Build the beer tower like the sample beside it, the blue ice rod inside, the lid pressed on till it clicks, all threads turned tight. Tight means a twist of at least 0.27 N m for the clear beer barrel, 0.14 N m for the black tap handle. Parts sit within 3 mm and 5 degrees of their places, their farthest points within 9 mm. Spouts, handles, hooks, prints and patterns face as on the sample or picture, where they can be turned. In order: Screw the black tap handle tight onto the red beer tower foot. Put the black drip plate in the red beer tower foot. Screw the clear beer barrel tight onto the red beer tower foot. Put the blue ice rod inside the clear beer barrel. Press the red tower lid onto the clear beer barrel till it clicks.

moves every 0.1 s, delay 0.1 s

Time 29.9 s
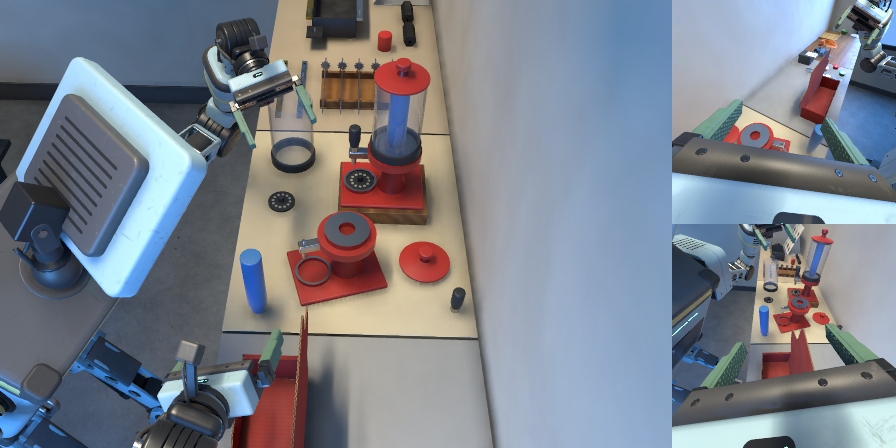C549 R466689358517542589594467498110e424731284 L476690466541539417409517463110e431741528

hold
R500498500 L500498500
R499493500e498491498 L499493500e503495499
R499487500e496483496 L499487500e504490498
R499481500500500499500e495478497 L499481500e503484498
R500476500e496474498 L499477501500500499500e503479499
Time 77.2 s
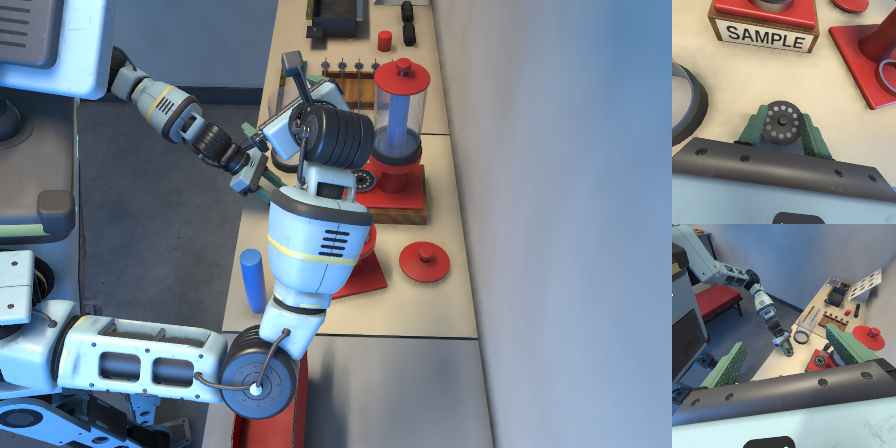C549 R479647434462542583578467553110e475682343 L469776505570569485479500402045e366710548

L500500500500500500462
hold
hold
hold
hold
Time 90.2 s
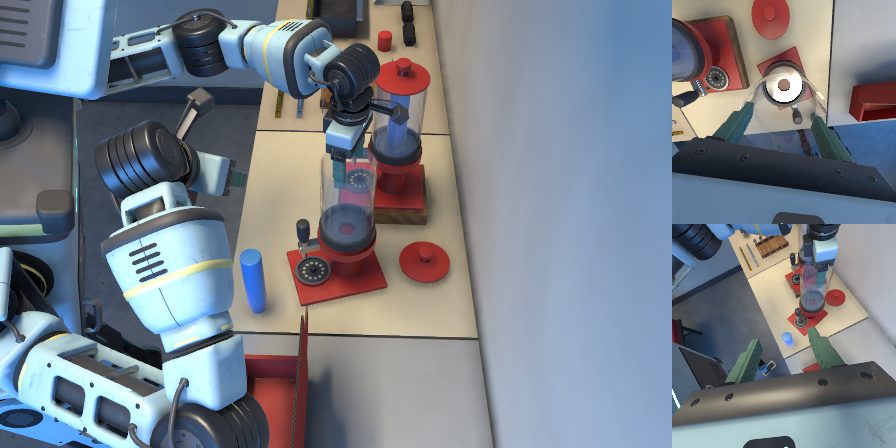C549 R458657408521573565595500470065e466663313 L505704456499600501461501408081e440661495

L500501501500553500500
L500501501500553500500
L500501501500554500500
L500501501500554500500
L500501500500554500500
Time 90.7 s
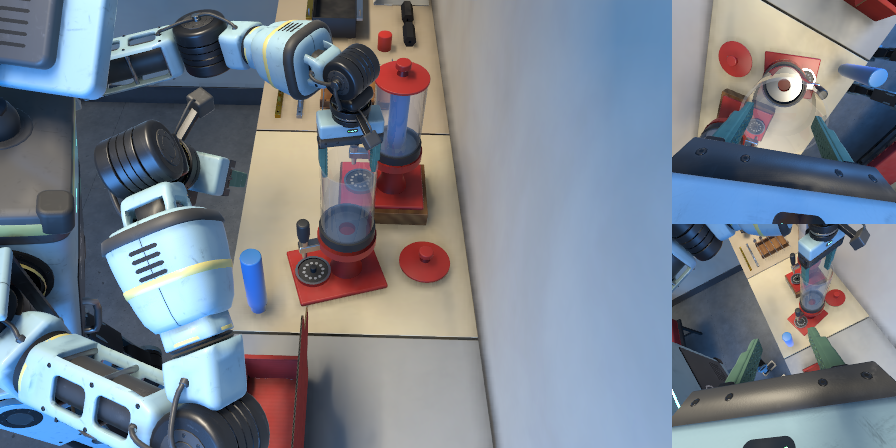C549 R458657408521573565595500470065e466663313 L505704456499600501400499496081e440661496

L500501500500553500500
L500501501500553500500
L500501501501554500500
L500501501501553500500
L500500501500553500500
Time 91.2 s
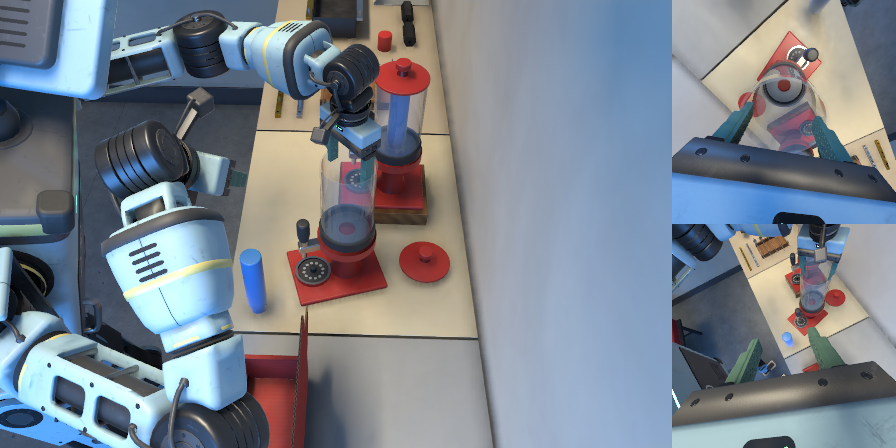C549 R458657408521573565595500470065e466663313 L505705456500600501445499584081e440662496

L500500501500552500500
L500500500500547500500
L500500500500538500500
L500500501500522500500
hold
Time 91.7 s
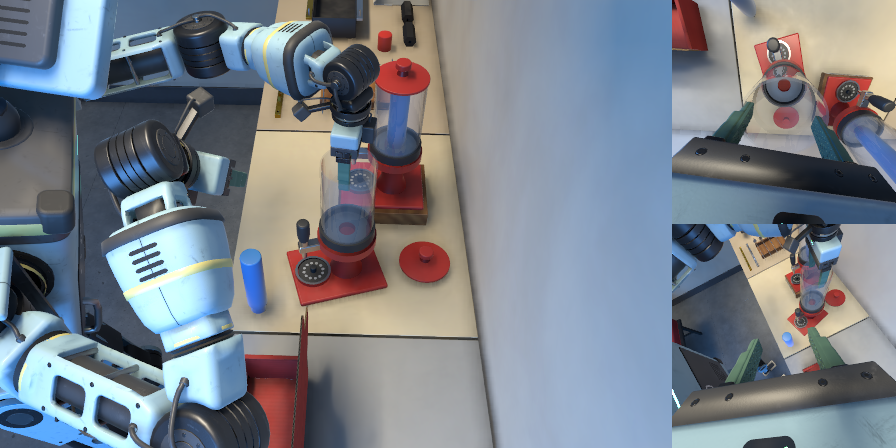C549 R458657408521573565595500470065e466663313 L505705456499600501522499598082e440662496

L500500501500501500500
hold
hold
L500500501500500500490
L500500501500500500490
L500500500500499500493
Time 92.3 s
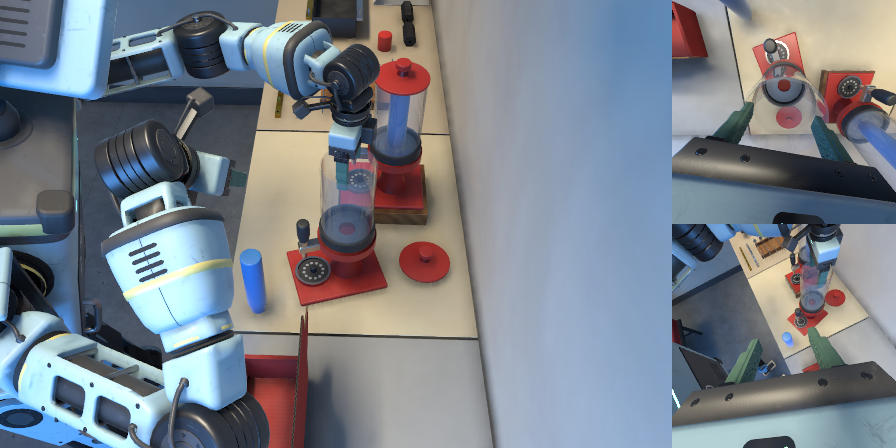C549 R458657408521573565595499470065e466663313 L505705456499600501529499596075e440662496

hold
L500500499500497500500
L500500500500484500500
L500500500500469500500
L500500500500457500500
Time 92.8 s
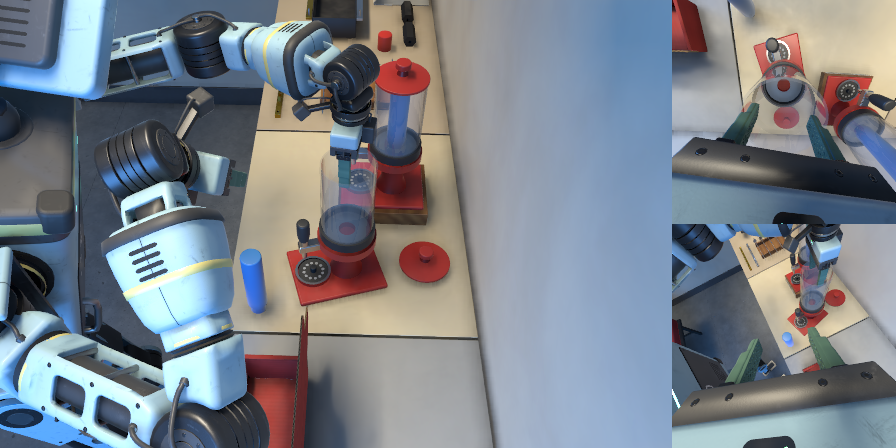C549 R458657408521573565595500470065e466663313 L505705456499600501518499598068e440662496

L500500500500449500500
L500500500500446500500
L500500500500446500500
L500500500500446500500
L500500500500446500500
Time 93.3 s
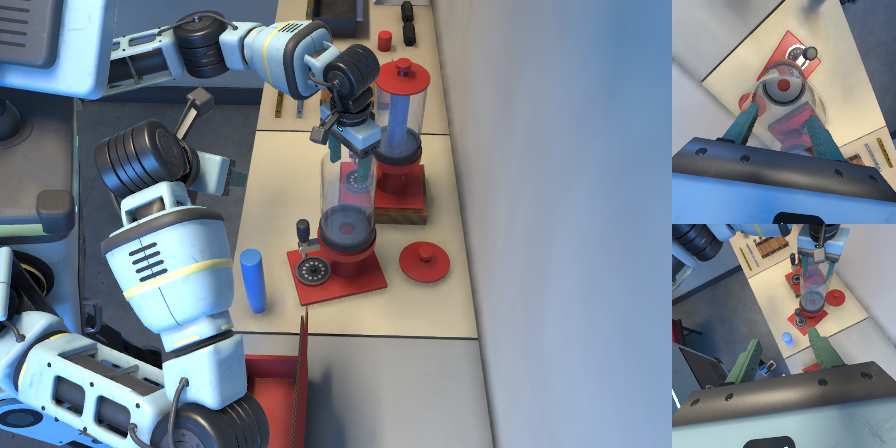C549 R458657408521573565595500470065e466663313 L505705456499600501431499572068e440662496

L500500500500445500500
L500500500500446499500
L500499500500446499500
L500499500500446500500
L500500500500445500500
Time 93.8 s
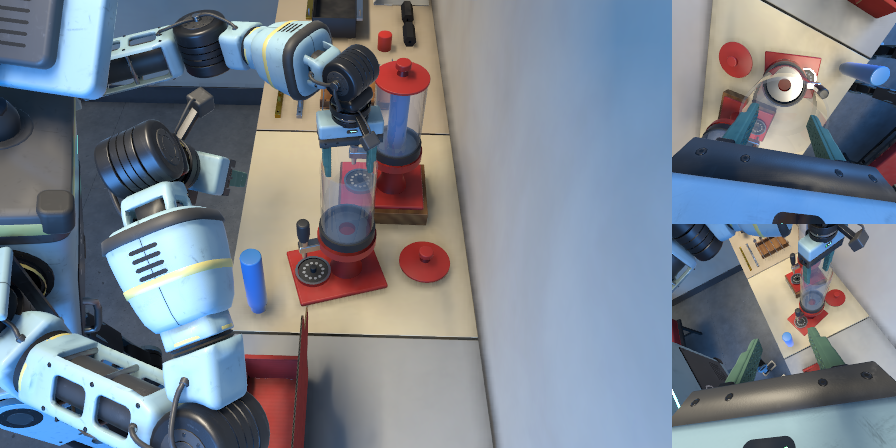C549 R458657408521573565595500470065e466663313 L505705456500600502403500477068e440661496

L500501500500445500500
L500500500500446500500
L500500500500446500500
L500500500500446500500
L500500500500446500500
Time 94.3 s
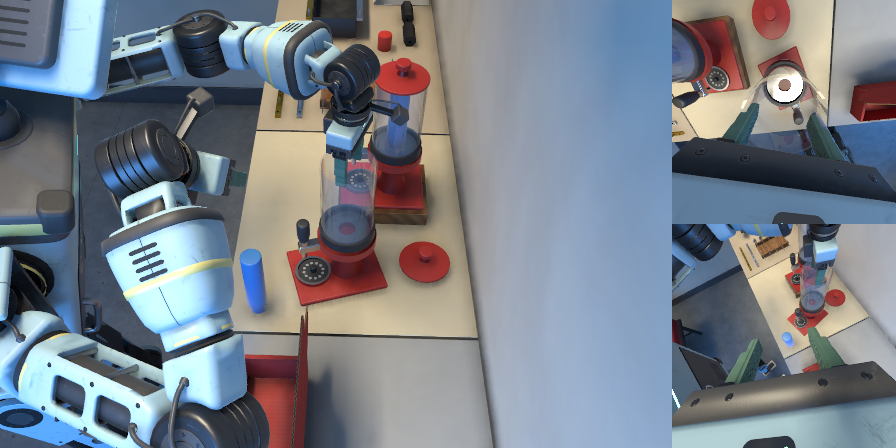C549 R458657408521573565595500470065e466663313 L505705456499600502470501405068e440661495

L500500500500445499500
L500500500500445499500
L500500500500446500500
L501500500500446500500
L501500500500446500500
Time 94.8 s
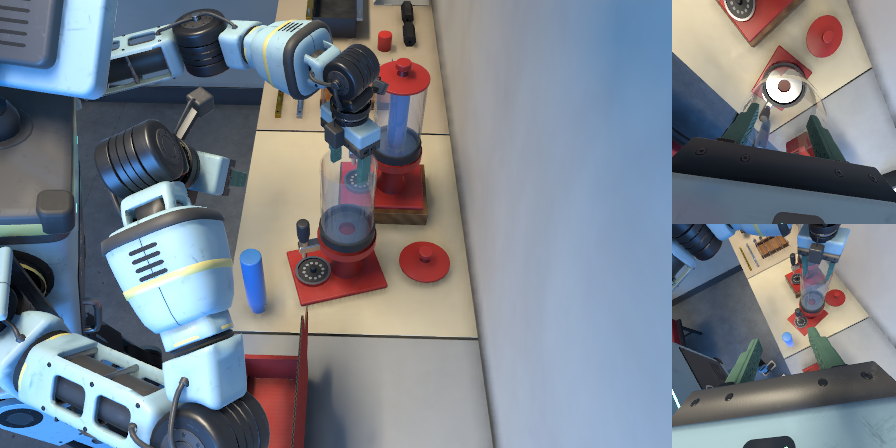C549 R457657408521573565595499470065e466663313 L505705456499600501567501426068e440661496

L500500500500446500500
L500500500500446500500
L500500500500447500500
L500500500500452500500
L500500500500461500515
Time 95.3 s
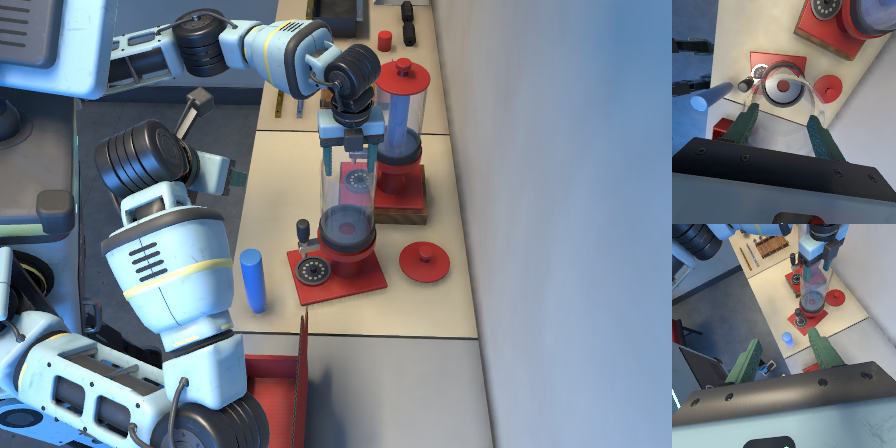C549 R458657408521573565595500470065e466663313 L506705456499600502600501510068e440661495

L500500500500478500500
hold
L501500501500499499500
L501500501500502500506
L501500501500516500500
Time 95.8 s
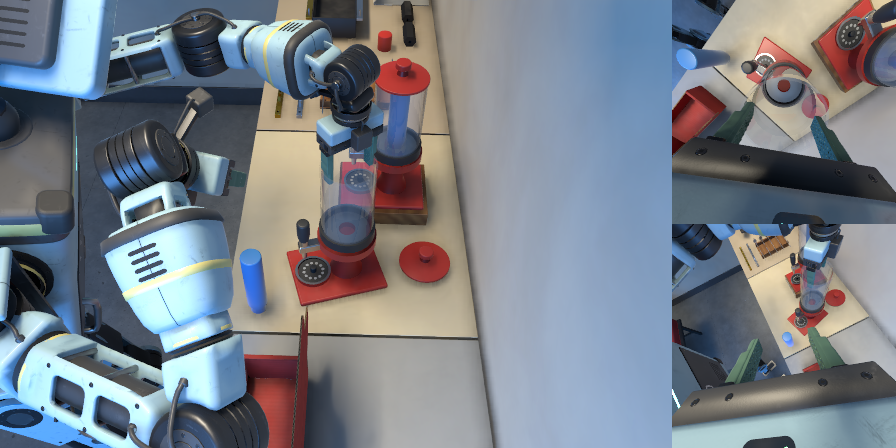C549 R457657408521573565595499470065e466663313 L505705456499600501584500554080e440661495

L501500501500532500500
L501500501500545500500
L501500501500552500500
L501500501500554500500
L501500501500555500500
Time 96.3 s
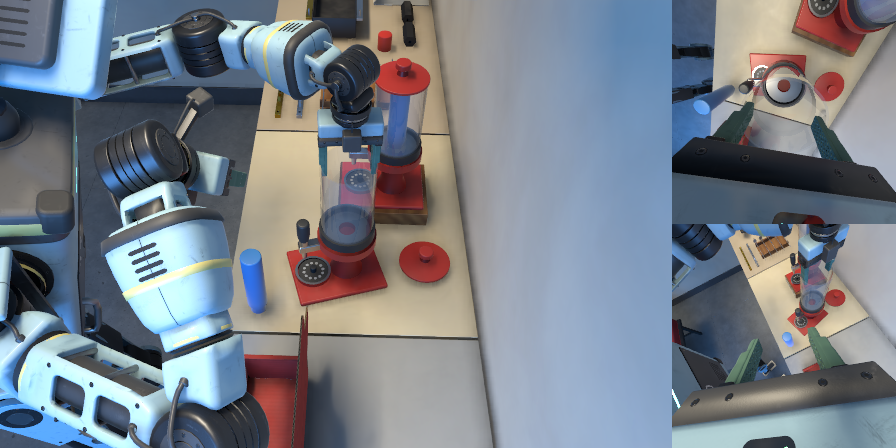C549 R457657408521573565595499470065e466663313 L505705456499600502600501505081e440661495

L501500501500556500500
L501500501500556500500
L501500501500555500500
L501500501500555501500
L501500501500555501500
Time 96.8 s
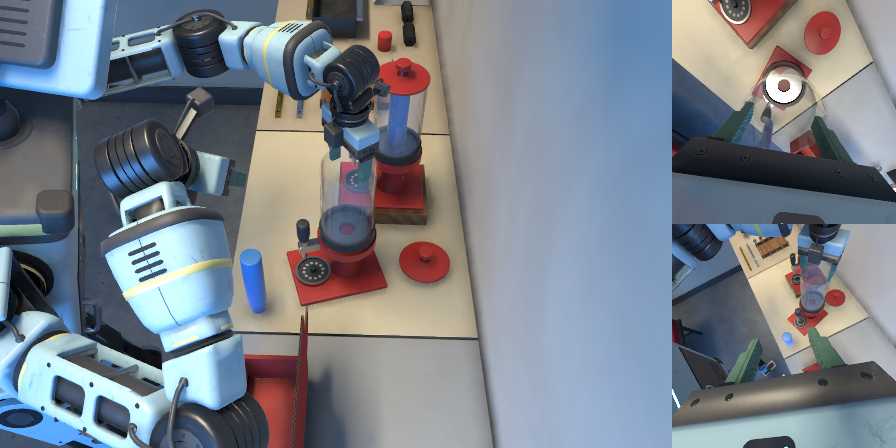C549 R457657408521573565595499470065e466663313 L505705456500600501546501411081e440661495

L501500501500555500500
L501500501501555500500
L501500501501555500500
L501501501501555500500
L501501501501555500500
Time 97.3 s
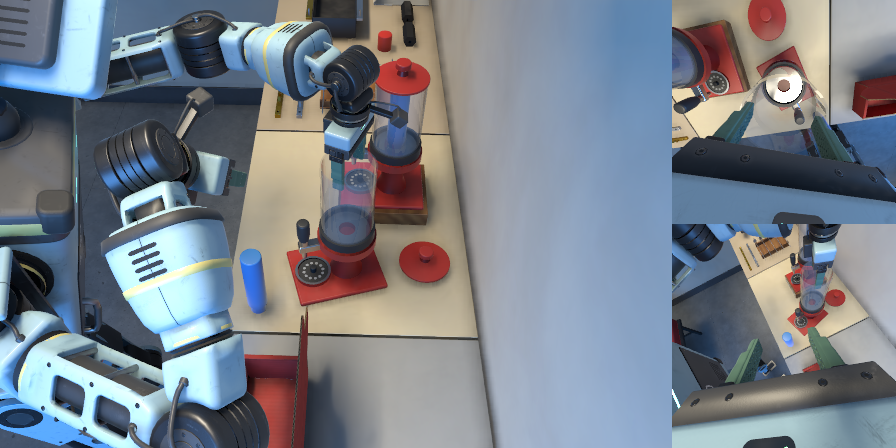C549 R457657408521573565595499470065e466663313 L505705456499600501447501415081e440662496

L501501501501555500500
L501501501501555500500
L501501501501555500500
L501501501501555500500
L501501501501555500500
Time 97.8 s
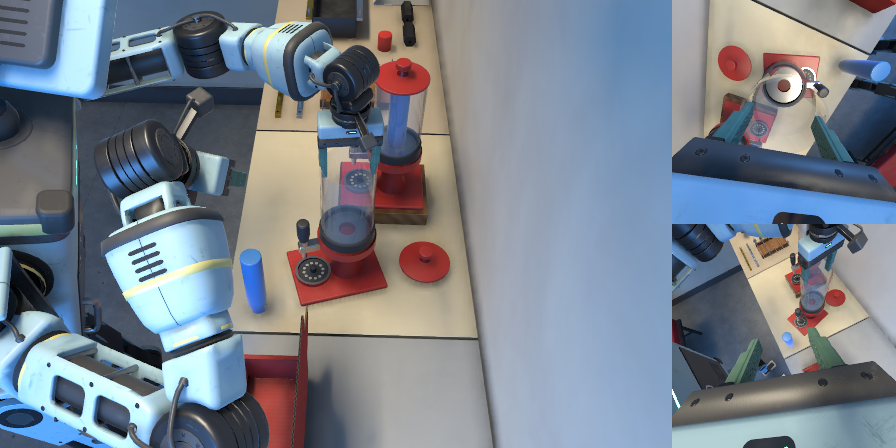C549 R457657408521573565595499470065e466663313 L505705456499600501400499503081e441662496

L501501501501555500500
L501501501501555500500
L501501501501555500500
L501501501501556500500
L501501501501555500500
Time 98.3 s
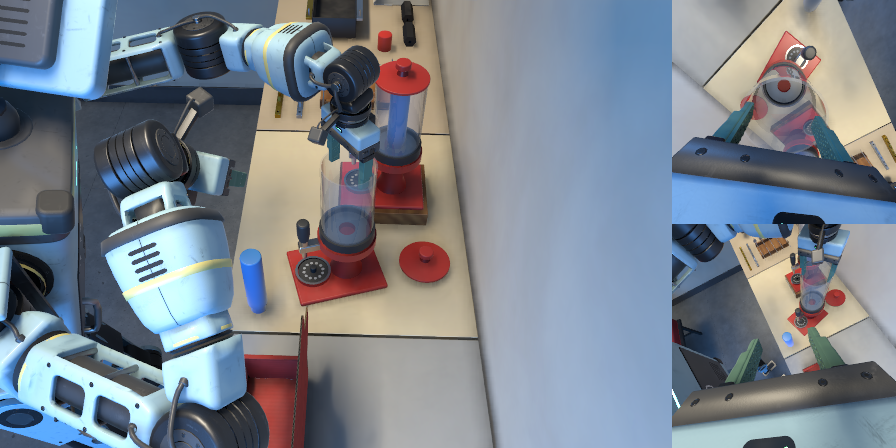C549 R457657408521573565595499470065e466663313 L505705456499600501443499582081e441662496

L501501501500548500500
L501501501500539500500
L501501501500524500500
hold
hold
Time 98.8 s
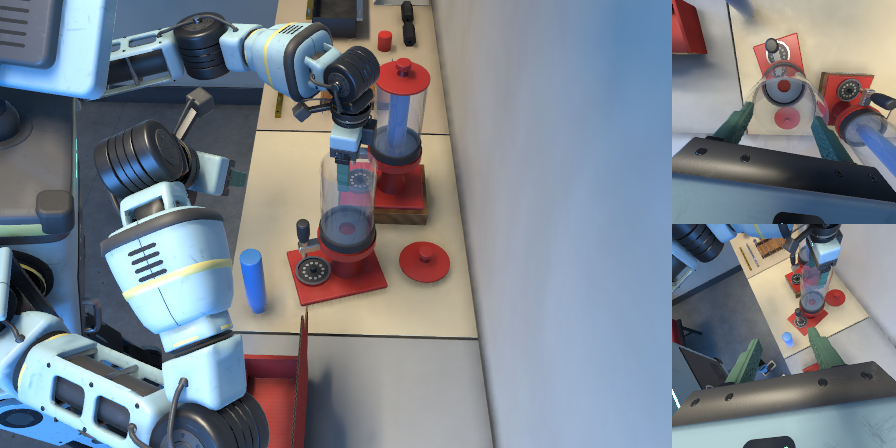C549 R457657408521573565595499470065e466663313 L505705456499600501527499596081e441662495

hold
L501500501500500500490
L501500501500500500490
L501501501500500500492
hold
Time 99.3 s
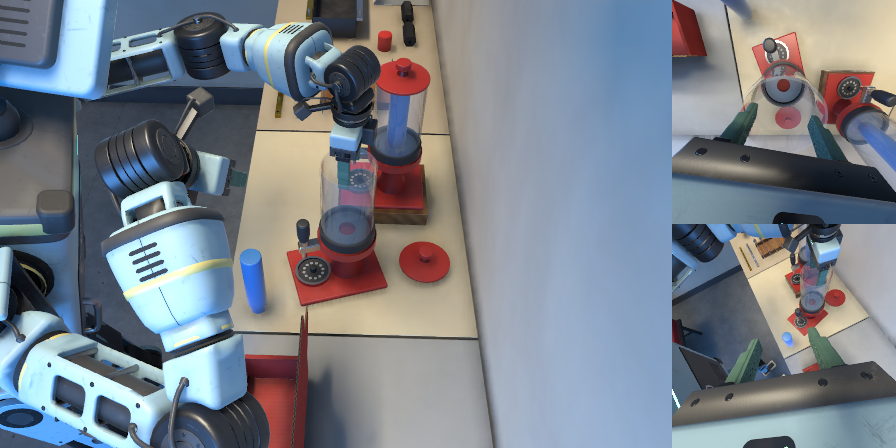C549 R458657408521573565595500470065e466663313 L506705456499600501528499596071e441662495

L500500500500492500500
L500500500500478500500
L500500499500464500500
L500500499500454500500
L500500500500450500500
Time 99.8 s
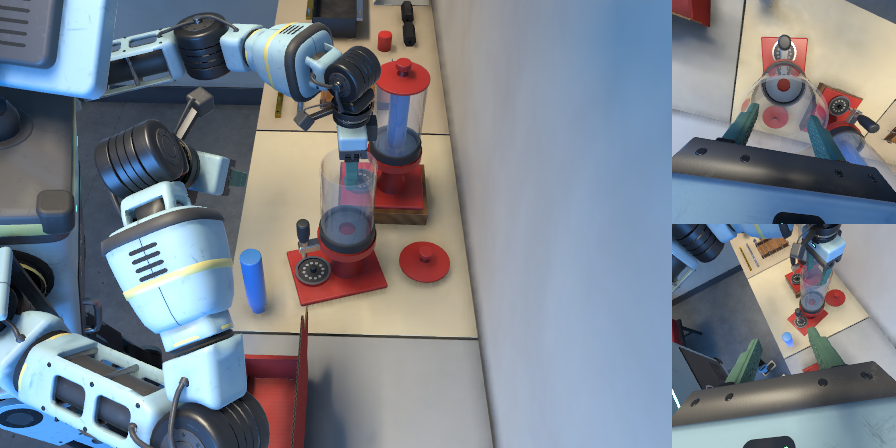C549 R458657408521573565595499470065e466663313 L506706456499600501488499599068e441663495

L499500500500448500500
L500500500500448499500
L500500500500448499500
L500500501500449500500
L500500501500448500500
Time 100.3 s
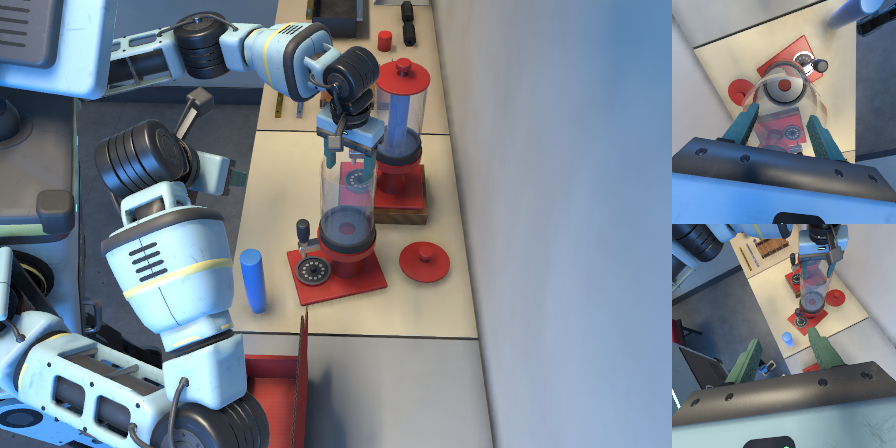C549 R458657408521573565595499470065e466663313 L506706456500600501410499544068e441662496

L500500500500448500500
L500500500500449500500
L500500500500448500500
L500500499500448500500
L500500499500449500500
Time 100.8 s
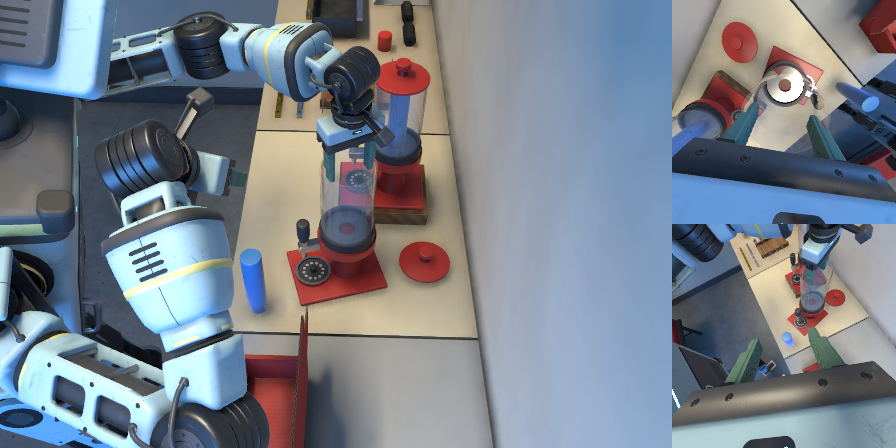C549 R458657408521573565595500470065e466663313 L506706456499600502414500449068e441662495

L500499500500448500500
L500500501500448499500
L500500500500448499500
L500500500500448500500
L500500500500448500500
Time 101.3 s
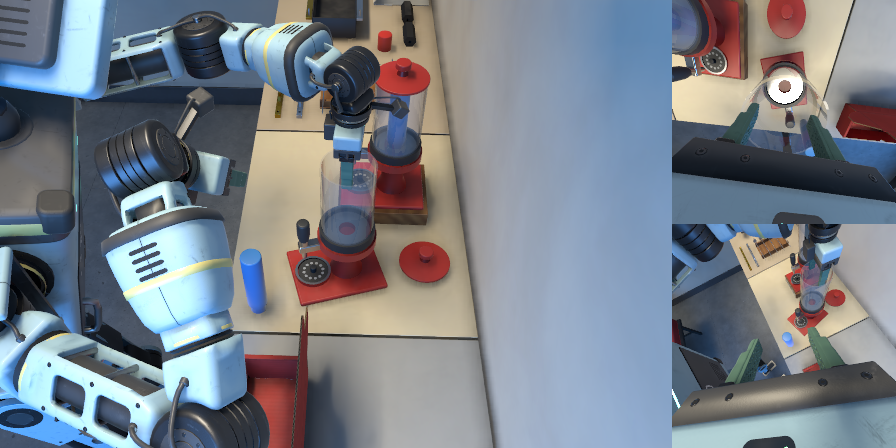C549 R457657408521573565595499470065e466663313 L506705456499600502495502400068e441662495

L500500500500448500500
L500500500500448500500
L500500500500448500500
L500500500500448500500
L500500500500449500500e499496501
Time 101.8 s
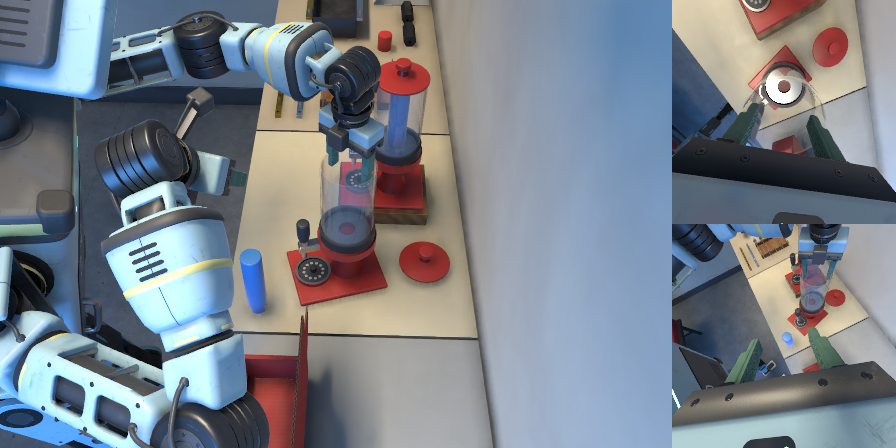C549 R458657408521573565595500470065e466663313 L506705456499600502575502434068e441662495

L500500500500449500500
L500499500500452499500
L500500500500458499500
L500500500500470500515
L500500500500487501500
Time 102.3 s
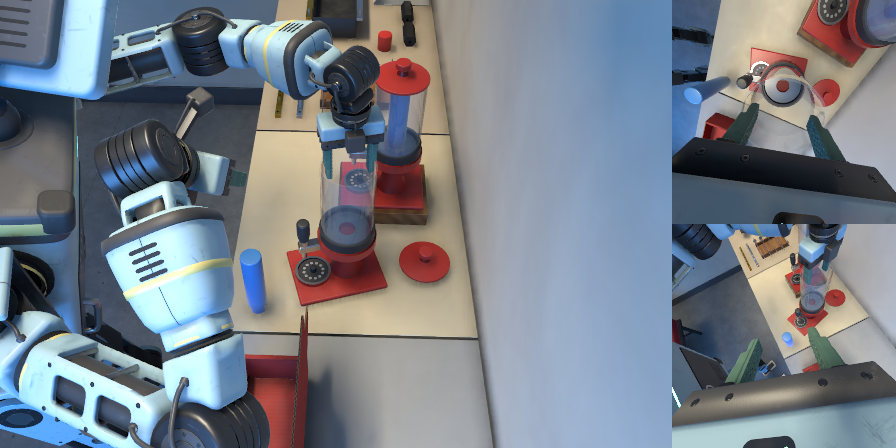C549 R457657408521573565595499470065e466663313 L506705456500600501597500525068e440660496

hold
hold
L501500501500508500506
L501501501500522500500
L501501501500536500500
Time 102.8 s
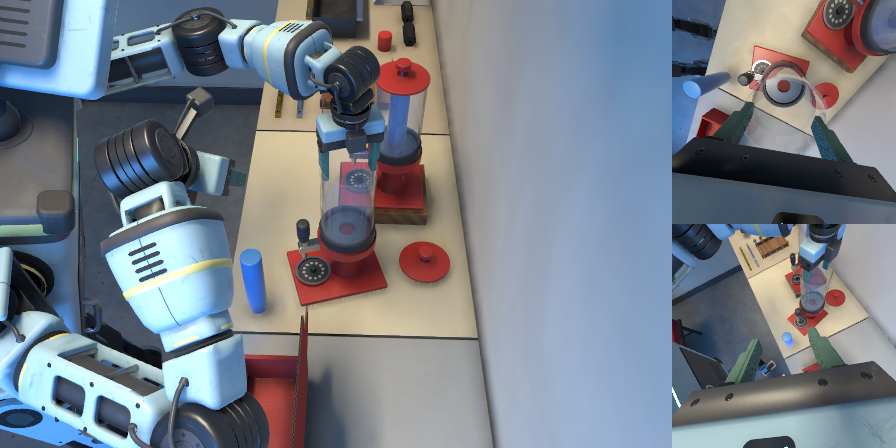C549 R457657408521573565595499470065e466663313 L505705456499600502597501522081e440660495

L501501501500545500500
L501502501500550500500
L501502501500551500500
L501502501500551500500
L501502501500551500500
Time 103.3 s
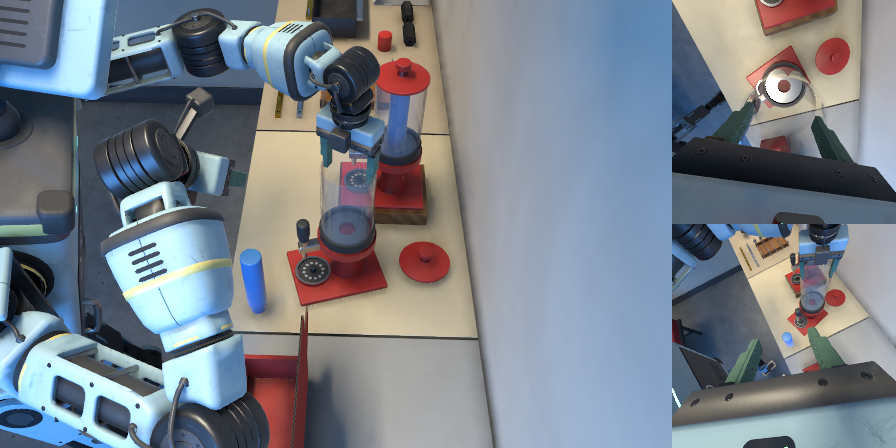C549 R457657408521573565595499470065e466663313 L505706456499600501580501440081e440661496

L501503501500551501500
L501503501500551501500
L501503501500550500500
L501503501500550500500
L501504501501551500500
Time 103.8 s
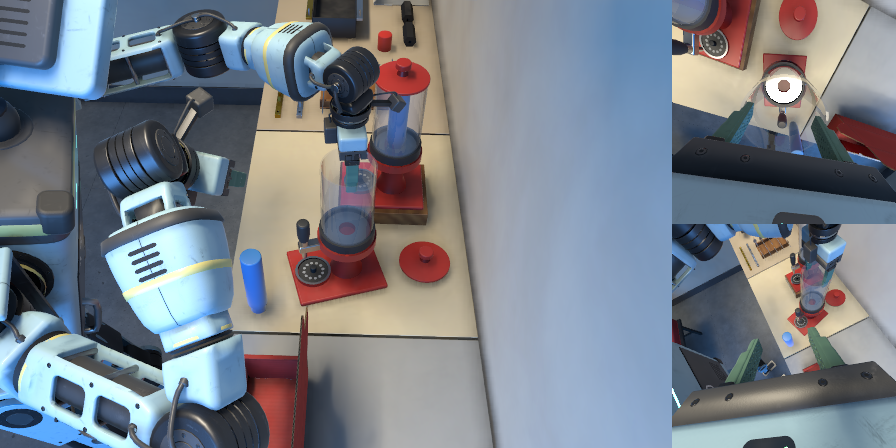C549 R457657408521573565595500470065e466663313 L505706456500600501497501400082e440661496

L501504501501551500500
L501504501501548500500
L501504501501541500500
L501504502501529500500
L501504502501514500500
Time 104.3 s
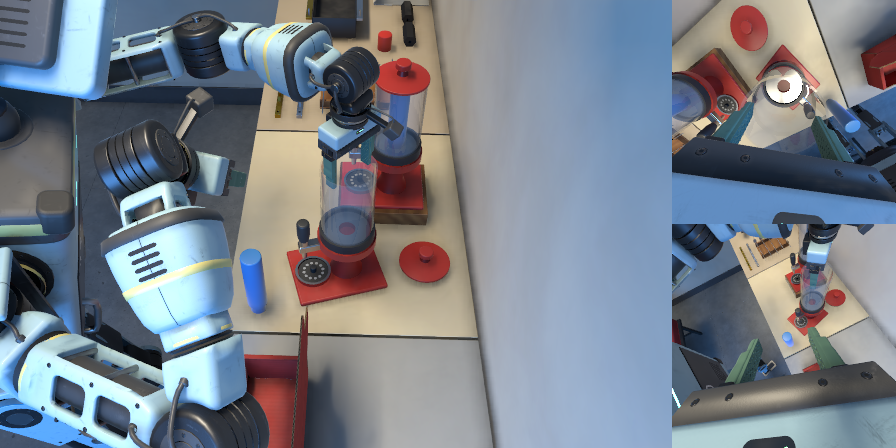C549 R457657408521573565595500470065e466663313 L505706456499600501424500435082e441662496

L501504501501506500500
hold
hold
L501504501501505500490
L501504501501505500490
L501504501501505500490
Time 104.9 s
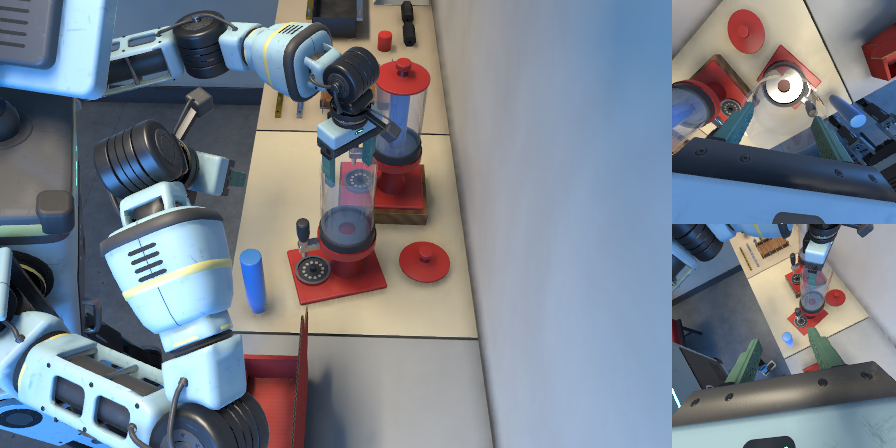C549 R457657408521573565595499470065e466663313 L505706456499600501421500439073e441662496

L500501500500503500497
L499494499500501500500
L500486499500499500500
L500479500500498500507
L500476500
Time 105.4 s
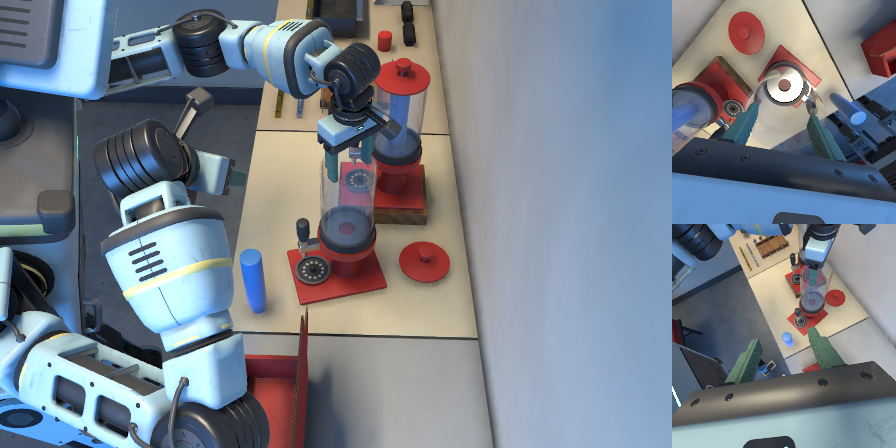C549 R457657408521573565595499470065e466663313 L506703456499600502420501440070e441661495

L494475500498499498500
L483477501496498495500
L473486502494496493500
L466496499493496492500
L462505496492496492500
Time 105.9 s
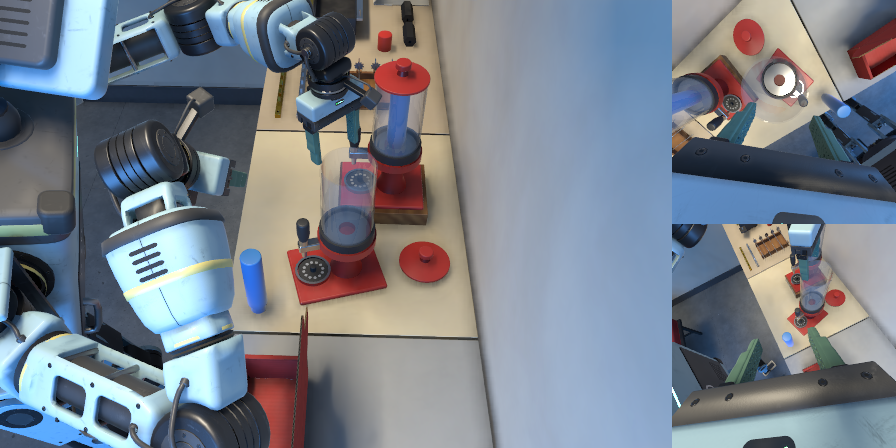C549 R457657408521573565595500470065e466663313 L497692456508600495423503436076e436656505

L459513491492496493500
L457519487492496493500
L458524484492496493500
L460527483491496493500
L463530482491496493500
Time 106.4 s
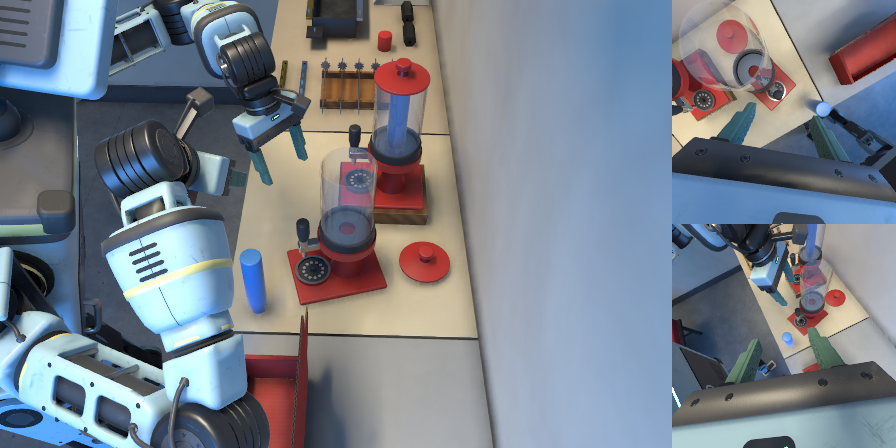C549 R457657408521573565595500470065e466663313 L474701450524595482429505430076e425664526

L466531481492496494500
L467534479492497494500e492521507
L471534478493497494500
L477534479494497495500
L483533481495498496500
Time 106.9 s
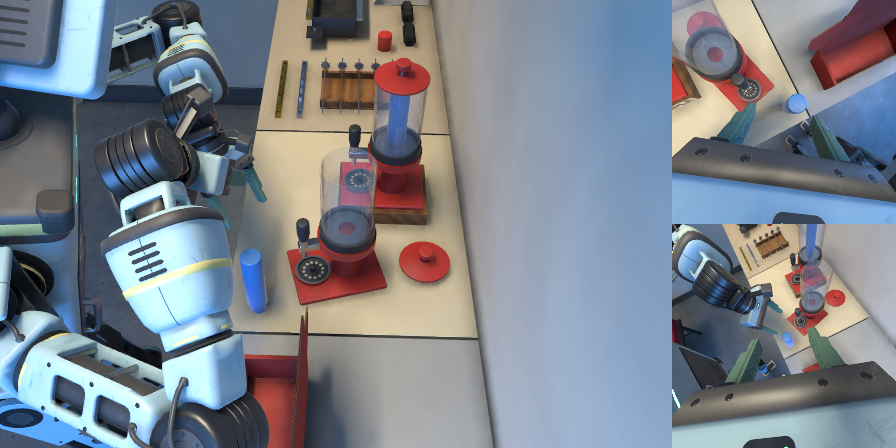C549 R457657408521573565595499470065e466663313 L457719440538588470435502424076e420677532

L493525486497499498500
L500517492
L503509497499500500500
hold
L500500500
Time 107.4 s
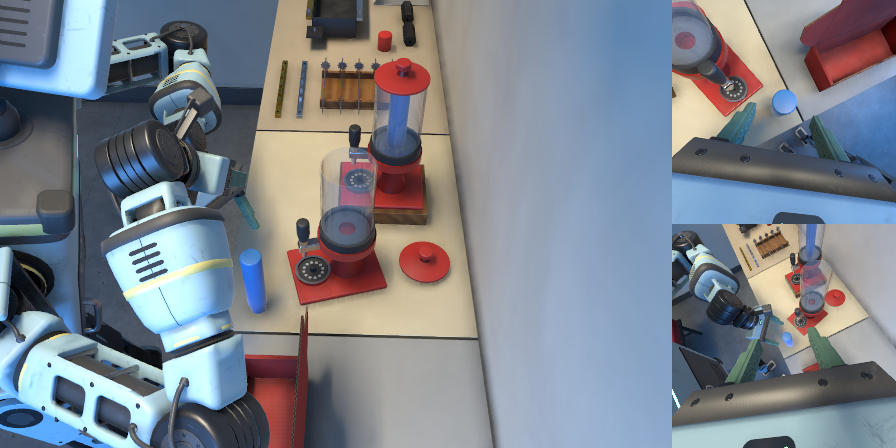C549 R458657408521573565595499470065e466663313 L454729434540585467436501423076e421687529

hold
L500501499
L503506498
L506512496
L508517494
L508518493
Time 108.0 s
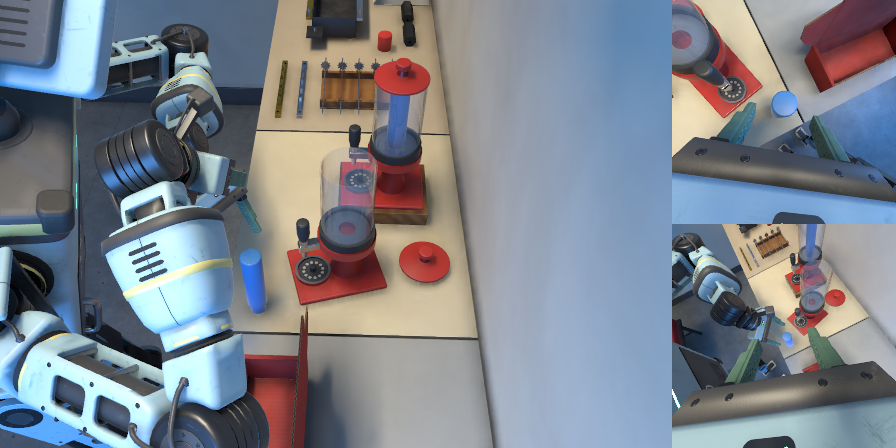C549 R457657408521573565595499470065e466663313 L455732433540585467436501423076e422689528

L508517493e504507493
L507514494
L506512496
L505511497
L503506498
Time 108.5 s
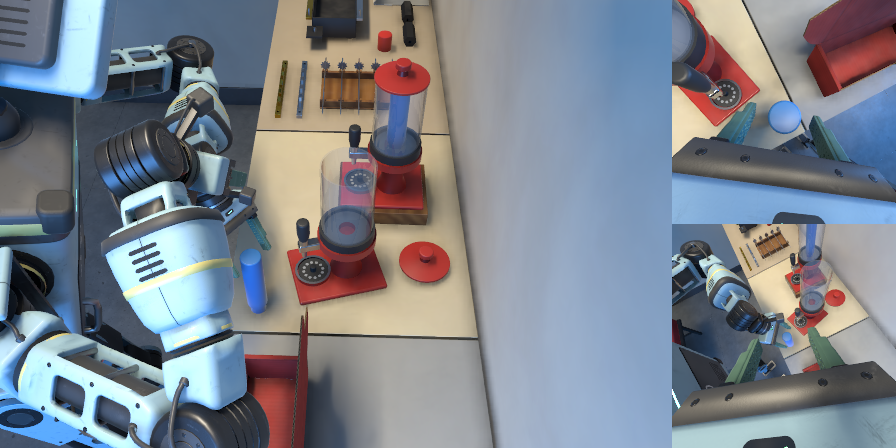C549 R458657408521573565595499470065e466663313 L459740430540585467436501423076e423693524

hold
hold
L500500500500500500460
L500500500500500500460
L500500500500500500460
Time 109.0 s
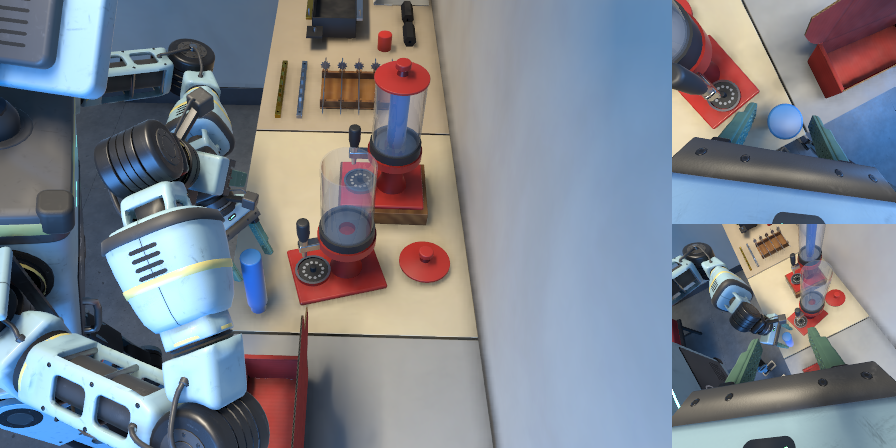C549 R457657408521573565595499470065e466663313 L460742429540585467436501423073e423694524

L500500500500500500460
L500500500500500500460
L500500500500500500490
L500500500500500500490
L500500500500500500490
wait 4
L500490500
L500479501500499500500
